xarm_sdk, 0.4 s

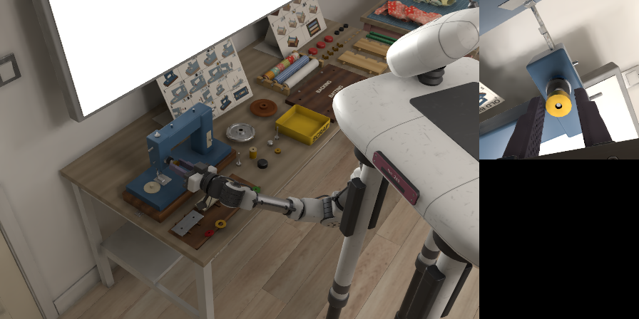R 662 458 174, 87 50 0, -48 84 24, 33. Base. Camera -520 745 1266, 69 -29 -66, -39 -92 0
arm.set_servo_cartesian([661.7, 457.7, 174.5, 88.9, 76.3, 118.6])
arm.set_gripper_position(251)
base.move(0.0, 0.0, 0.0)

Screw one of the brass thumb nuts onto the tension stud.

arm.set_servo_cartesian([661.8, 457.4, 174.2, -90.0, 53.5, -60.2])
